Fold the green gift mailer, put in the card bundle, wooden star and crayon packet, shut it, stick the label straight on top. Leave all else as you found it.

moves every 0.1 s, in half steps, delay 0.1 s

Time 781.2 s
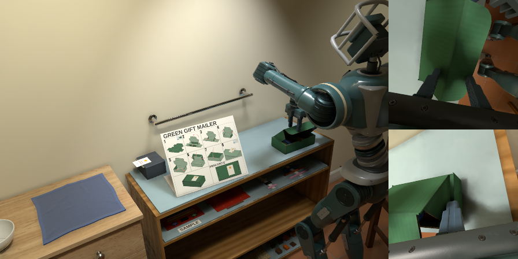C527 R647732674448579531576527559000e744666677 L619718655499600504545504411052e571623614

L492532516517500511500
L492530516515500510500e510516512
L492526514511500506500e501526507
L495526509e491528500
L498524504e495528502
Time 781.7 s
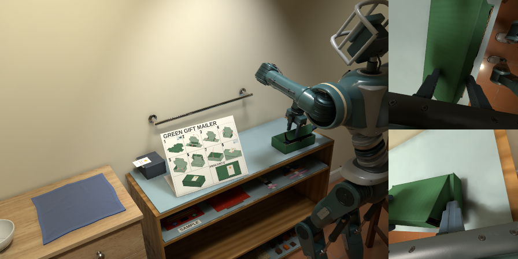C527 R647732674448579531576527559000e744666677 L618725657492598516545517412052e572626616

L502526496496500498500e498526504
L504524488488500493500e497518501
L509524480481500490500e496522500
L510522476479500489500
L514522474479500489500
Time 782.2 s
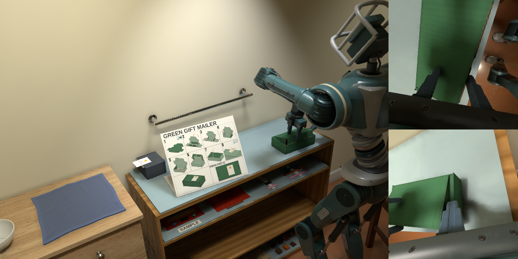C527 R647732674448579531576528559000e744666677 L619730655496600509545510411052e571632616

L510522481484500492500
L507520488
L504516493
hold
R504508500 L504502493
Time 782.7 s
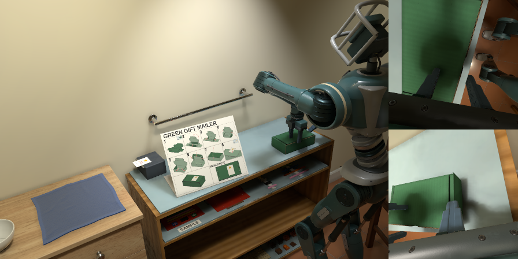C527 R647732674448579531576527559000e744666677 L620732652500600503545503411052e570634616

R504488500 L504484493
R508460502 L502452496
R512428507e517454507 L499420502496498498500e491450484
R515438506 L499428502
R510472503 L499466502
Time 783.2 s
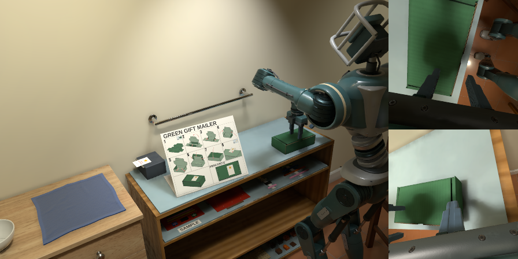C527 R648725674449580531577527558000e746662678 L621724652501600500546500411052e569629614

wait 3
R500500500
hold
hold
L501502498
hold
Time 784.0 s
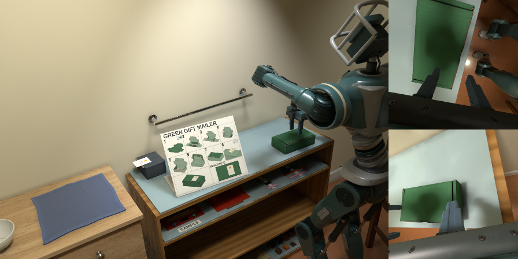C527 R649721675449580531577526558000e748659678 L621719652501600500546499411052e568626613

hold
R504492502499500497524 L496496498502496501488
R518452512498504487500 L476480489507476499500
R536406522497508476500 L453462477511452497500
R547380523496508469500 L437452469514438496500
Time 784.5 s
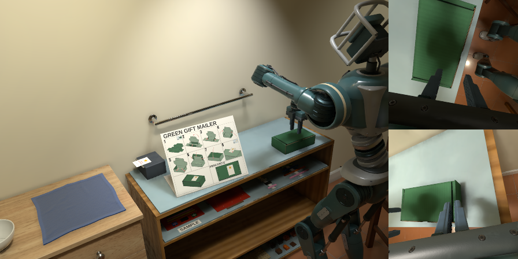C527 R652715677454583531580523556016e749653679 L618717651501600503556502417040e564623608

R550378522496508466500e500422509 L437452469514436496500e449456425
R550376525496508466500e494424506 L438450471515436497500e456458422
R547384523496508469500e491434504 L439450470515438497500e457462416
R530424512498506478500 L436450468515438497500e460472413
R512468504 L436450471514436494500
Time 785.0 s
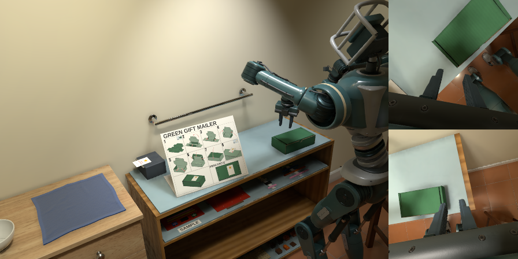C527 R663687682479593530586503551024e749638680 L603705644500599515589507456040e553615592

L436452471514436494500e461504407
L437452469514436496500e467510410
L436452468513436498500
L435450470514436499500
L434450467515438497500
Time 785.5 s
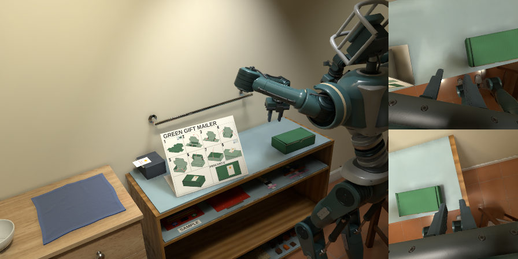C527 R665683682483594530587500550024e748636680 L586692636492596526599505512040e544614569

L439454470514442496500
L463472480508464498500
L486490492503486499500
hold
hold
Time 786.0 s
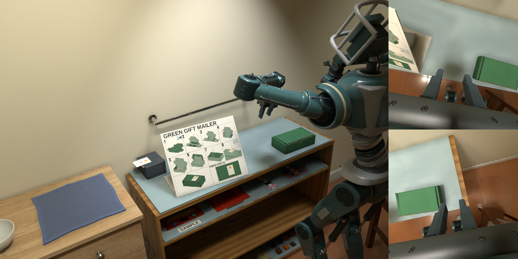C527 R665683682483594530587500549024e748636680 L574683630483594530587499550040e542616553

hold
hold
E507499
E525496
E554491
E587485
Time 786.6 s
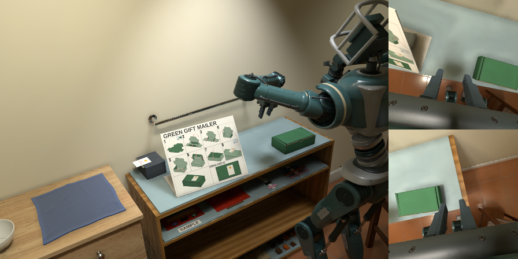C527 R665683682483594530587500549024e748636680 L574683630483594530587500549040e542615553

E617479
E641475
E657472
E662471
E657472
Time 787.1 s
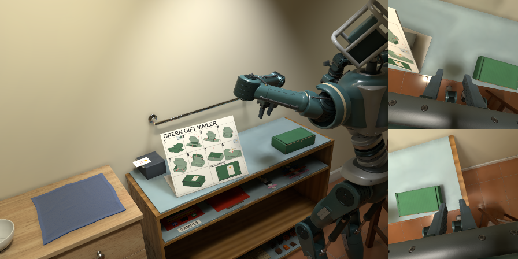C527 R665683682483594530587500549024e748636680 L574683630483594530587500549040e542615553

E643474
E621478
E591484
E556490
hold
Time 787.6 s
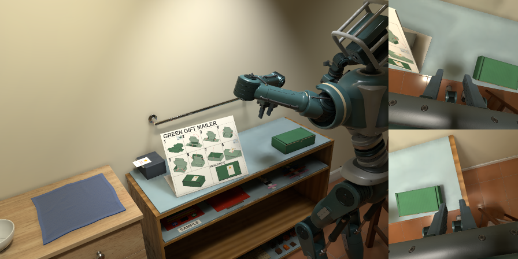C527 R665683682483594530587500549024e748636680 L574683630483594530587500549040e542615553

hold
hold
hold
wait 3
B500501500
B500504502
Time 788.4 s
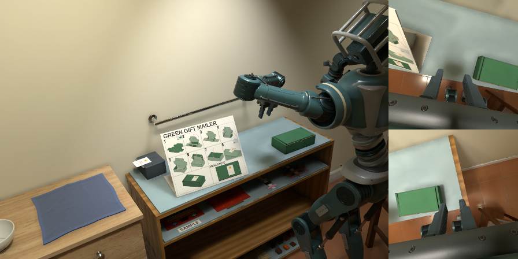C527 R665683682483594530587500549024e748636680 L574683630483594530587500549040e542615553

B500508503
B500512505
B500515506
B500518507
B500521508
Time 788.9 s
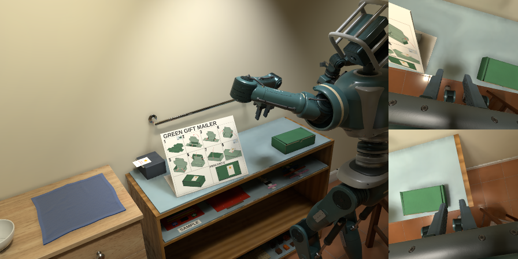C527 R657683679482594530586500551024e740636678 L567683625483594530586500551040e536615548

B499524510
B499527511
B500530512
B500532512
B499534513
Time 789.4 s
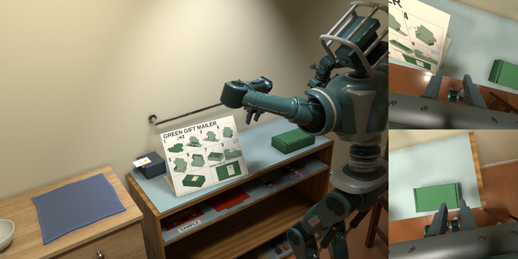C527 R643683672481594529584500554024e727636675 L555683615482594529584500554040e528615538

B499535514
B499538515
B500539516
B500540516
B499541517
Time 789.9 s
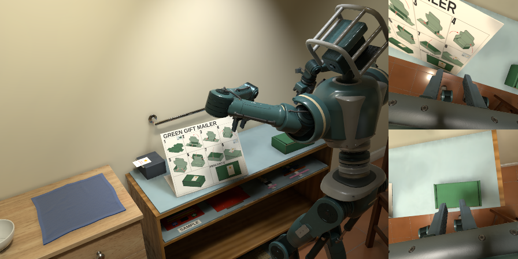C527 R618683659480594528581500559024e701636666 L534683597480594528581500559040e511615517

B499541516
B499541516
B499541516
B499540516
B499539516
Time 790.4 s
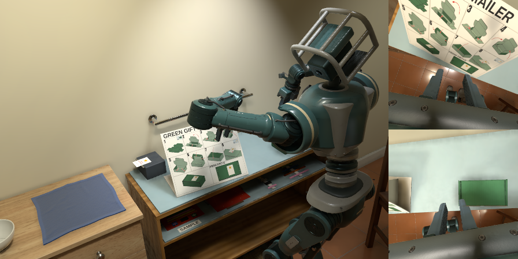C527 R595683644478594527577500564024e677636656 L514683577479594527577500563040e496615496

B499538516
B500537515
B500535514
B500534513
B499531512
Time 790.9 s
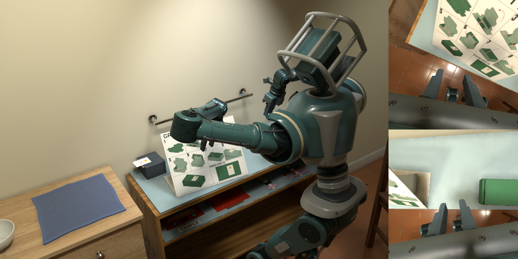C527 R577683632477594525574500567024e660636648 L499683561477594526574500567040e486615480

B499529511
B499526511
B500523510
B500521508
B500518507
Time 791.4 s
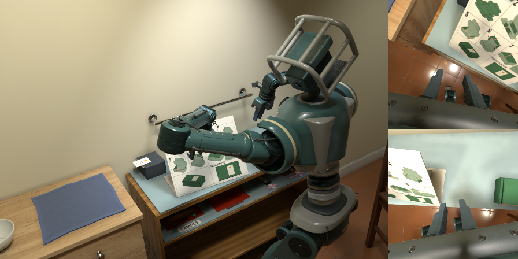C527 R563683620476594525571500570024e644636640 L488683547476594525571500570040e477615465

B500514506
B500510504
B500507502
hold
B501502502
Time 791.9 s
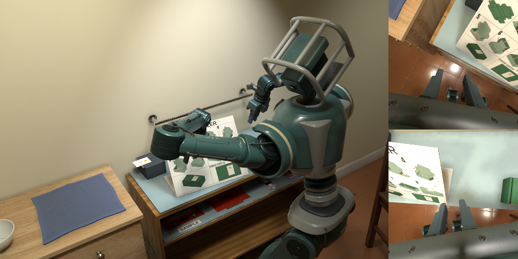C527 R557683616476594524570500571024e637636636 L483683541476594524570500571040e473615458

B502504503
B504509505
B506513508
B508517511
B509521513
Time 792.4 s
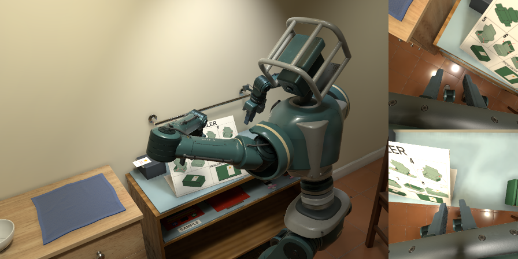C527 R549683613475594524569500573024e629636635 L478683537475594524569500573040e469615454

B511525515
B513527517
B515530519
B516533521
B516536523
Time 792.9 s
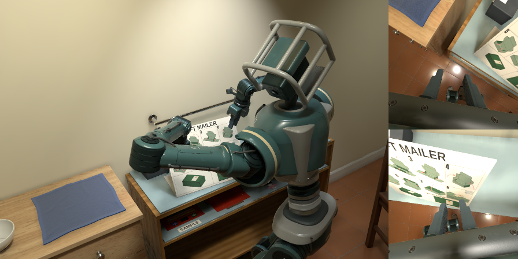C527 R528683604474594522564500577024e606636631 L461683523474594522564500577040e458615440

B517538524
B518539524
B518539525
B518540525
B518540525
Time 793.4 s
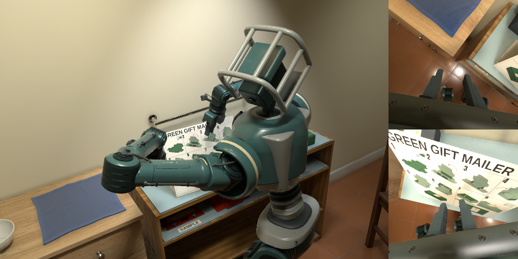C527 R499683589472594519557500582024e574636624 L440683503472594520557500582040e444615420

B518540525
B518539525
B518538524
B517536523
B515534521
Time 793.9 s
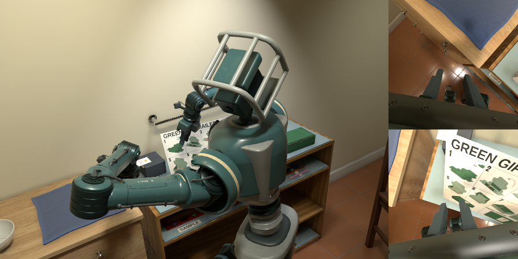C527 R471683572470594517549500587024e544636613 L420683481470594517549500587040e432615398

B514531520
B513528518
B512526516
B510522513
B508518511
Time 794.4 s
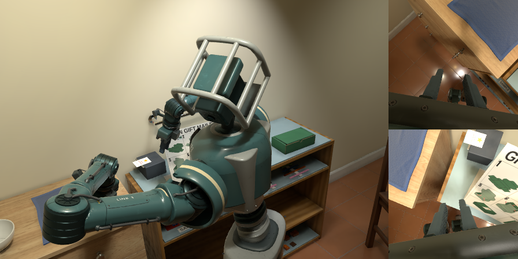C527 R453683559469594515544500590024e523636604 L408683464469594515544499590040e425616383

B507513509
B505509506
B503505504
hold
hold
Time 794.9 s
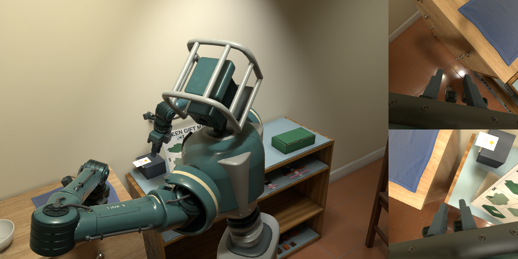C527 R447683554469594514542500591024e516636601 L404683459469594515542500591040e423616378

hold
hold
hold
hold
E490500
E470500
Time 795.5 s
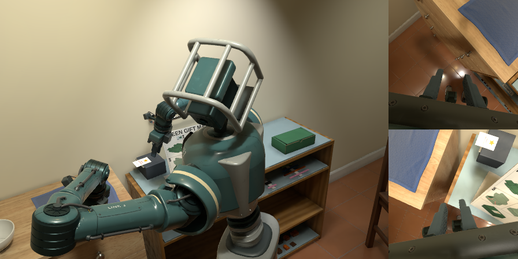C527 R448683554469594514542500591024e516636601 L404683459469594515542500591040e423615378

E442500
E412499
E384499
E360499
E342499
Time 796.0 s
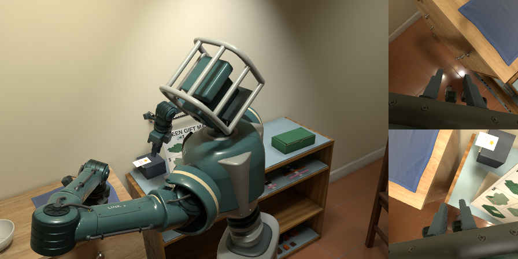C527 R448683554469594514542500591024e516636601 L404683459469594515542500591040e423615378

E329498
E324498
E325498
E333499
E348499
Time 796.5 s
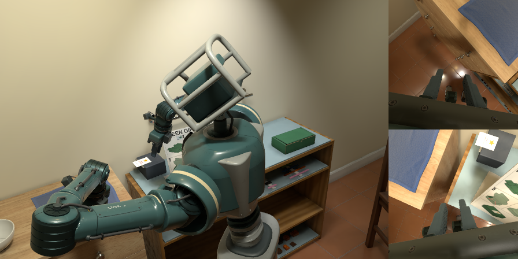C527 R448683554469594514542500591024e516636601 L404683459469594515542500591040e423615378

E368499
E394499
E423499
E454499
hold
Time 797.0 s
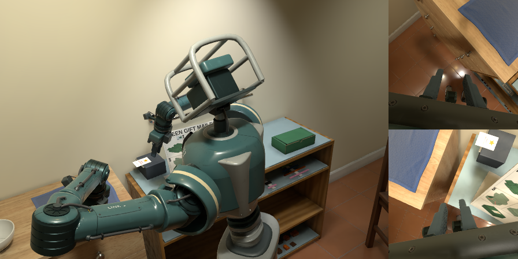C527 R448683554469594514542500591024e516636601 L404683459469594515542500591040e423615378

hold
hold
hold
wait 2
R476526530515498489520
R453554560532496479500
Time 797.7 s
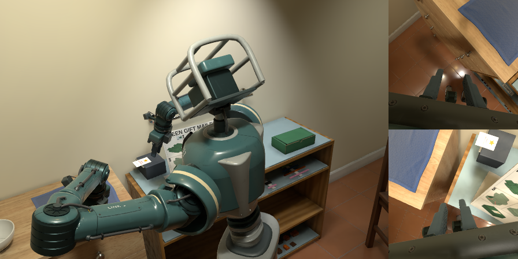C527 R447683555469594515542499591024e514636601 L404683459469594515542500591040e423615378

R439568572538496473500
R441566573540496474500
R442564572540496474500
R442562572540496474500e422512462
R439562572540496474500e424514456
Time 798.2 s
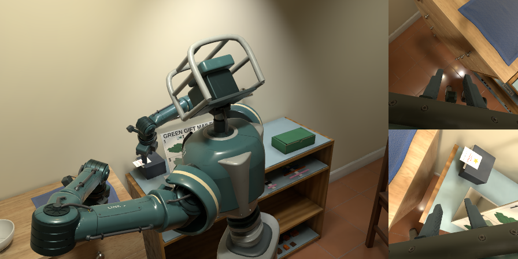C527 R434698572489590542534464587044e498640595 L404683459469594515542500591040e423615378

R439560572540494474500e425524450
R439560572540494474500e424532441 Le500500500
R439560572540494474500e427538434
R442558569539496476500e428548425
R443552563538496478500
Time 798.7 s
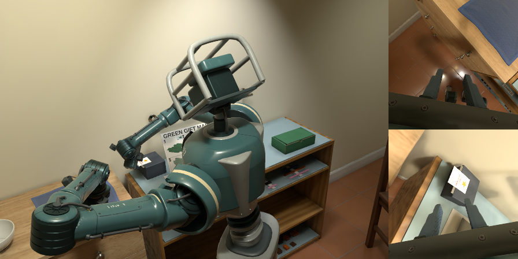C527 R419714591506571570518430569044e478647582 L404683459469594515542500591040e423615378

R460536543526496484500
hold
hold
hold
R500514517
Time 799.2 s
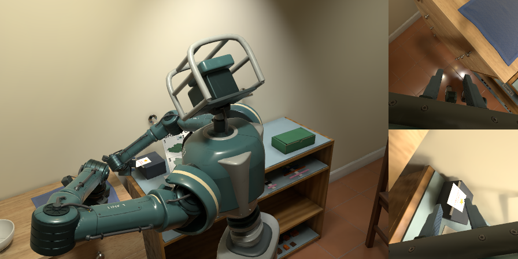C527 R412722600512556582508417556044e469655570 L404683459469594515542500591040e423615378

R501526533
R504530540
R505526535
R504520530
R502514521
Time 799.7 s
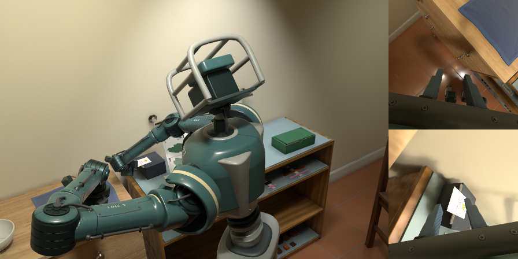C527 R412727607512556582508417556044e470658570 L404683459469594515542500591040e423615378

R502508511
hold
R500500500
R500500500500498500494
hold
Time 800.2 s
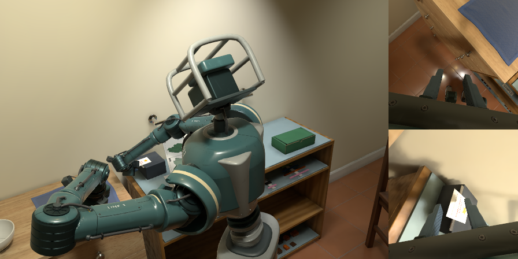C527 R413729610512556582508417556044e471660571 L404683459469594515542500591040e423615378

hold
R498500499502500501494
hold
R500500500500500500494
hold
